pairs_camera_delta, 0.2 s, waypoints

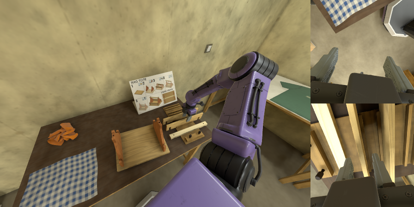R 237 108 793, 0 72 69, -36 -65 67, 40. L -488 380 219, 0 72 69, 98 15 -15, 94. Base. Head -38 44. Camera 725, 0 -72 -69

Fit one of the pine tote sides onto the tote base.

R: position x=+0 y=+23 z=+21 | L: position x=+0 y=+0 z=+0 | base forward=+0 left=+0 turn_left=+0.0
